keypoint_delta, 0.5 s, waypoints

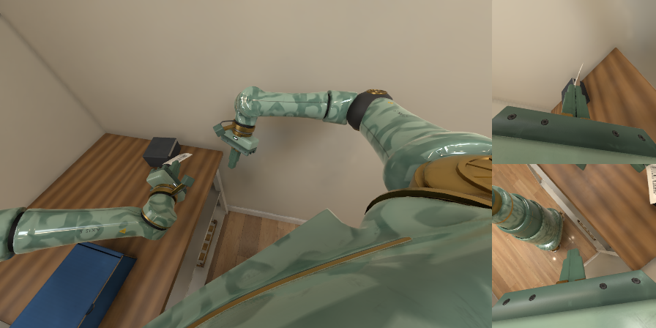R -47 450 337, -28 90 -32, -76 -1 65, 0. L -235 442 327, -11 27 96, 32 92 -23, 0. Base. Camera 1407, 0 80 60, 100 0 0

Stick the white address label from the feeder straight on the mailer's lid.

R500500500 L500503476521499502522499503 B500500500
